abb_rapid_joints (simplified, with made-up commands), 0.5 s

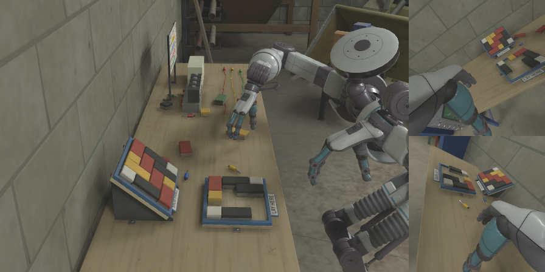R joints 139 60 -90 132 84 -60 29, 597 -96 92, 1 1 -100, 68 74 1, 114, tips 21 -9 153, 30 125 155, 5 125 155. L joints -34 73 118 114 99 -98 9, 414 623 291, 0 0 -100, -100 0 0, 119, tips 21 14 152, 30 -130 154, 6 -130 154. Torso joints 271. Base. Camera 792 1681 914, -1 -90 -43, -100 1 0
T_ROB_R: MoveAbsJ [138.9,59.6,-90.0,131.7,84.3,-59.9,29.4], v10, fine, tool0;
T_ROB_R: g_MoveTo 113.7;
T_ROB_R: Set_thumb [21.2,-9.2,153.1];
T_ROB_R: Set_index [30.0,125.1,154.8];
T_ROB_R: Set_middle [5.5,124.8,154.8];
T_ROB_L: MoveAbsJ [-33.9,72.6,117.8,114.3,99.4,-97.8,8.9], v10, fine, tool0;
T_ROB_L: g_MoveTo 119.0;
T_ROB_L: Set_thumb [21.4,13.5,151.9];
T_ROB_L: Set_index [29.9,-129.6,153.6];
T_ROB_L: Set_middle [5.7,-130.1,154.5];
Set_torso [271.2];
Set_base [0.0,0.0,0.0];

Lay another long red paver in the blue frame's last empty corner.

T_ROB_R: MoveAbsJ [139.2,76.3,-89.1,134.6,86.5,-62.8,24.5], v300, fine, tool0;
T_ROB_R: g_MoveTo 113.3;
T_ROB_R: Set_thumb [21.3,-9.0,153.2];
T_ROB_R: Set_index [30.0,125.0,154.9];
T_ROB_R: Set_middle [5.5,125.0,154.8];
T_ROB_L: MoveAbsJ [-33.9,72.7,117.9,114.3,99.3,-97.9,8.9], v10, fine, tool0;
Set_base [0.0,0.1,0.0];
